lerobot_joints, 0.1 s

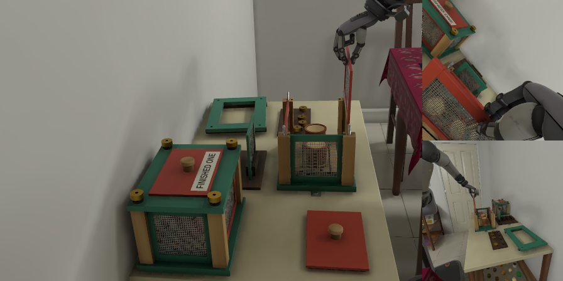R joints 155 31 50 125 -85 -68 97, 439 -61 292, 5 -3 -100, 96 -28 6, 2, tips 12 31 105, 20 46 106, 5 46 105, -9 36 48. Torso joints 737. Base. Camera 826 1042 661, -3 -90 -44, -99 8 -9
{"j1.pos": 155.4, "j2.pos": 30.6, "j3.pos": 50.0, "j4.pos": 124.6, "j5.pos": -85.5, "j6.pos": -67.6, "j7.pos": 97.0, "grip.pos": 3, "thumb_x.pos": 12.3, "thumb_y.pos": 31.4, "thumb_z.pos": 105.1, "index_x.pos": 19.8, "index_y.pos": 46.1, "index_z.pos": 105.9, "middle_x.pos": 5.4, "middle_y.pos": 46.3, "middle_z.pos": 105.1, "ring_x.pos": -9.0, "ring_y.pos": 36.1, "ring_z.pos": 48.1, "t1.pos": 737.2, "forward.pos": 0.0, "left.pos": 0.0, "turn_left.pos": 0.0}

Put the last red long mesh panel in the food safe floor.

{"j1.pos": 154.6, "j2.pos": 30.2, "j3.pos": 49.1, "j4.pos": 125.8, "j5.pos": -87.2, "j6.pos": -66.6, "j7.pos": 99.1, "grip.pos": 0, "thumb_x.pos": 13.7, "thumb_y.pos": 39.5, "thumb_z.pos": 102.9, "index_x.pos": 19.0, "index_y.pos": 41.3, "index_z.pos": 104.3, "middle_x.pos": 4.6, "middle_y.pos": 42.0, "middle_z.pos": 103.0, "ring_x.pos": -9.1, "ring_y.pos": 36.1, "ring_z.pos": 48.0, "t1.pos": 737.3, "forward.pos": 0.1, "left.pos": 0.0, "turn_left.pos": 0.0}
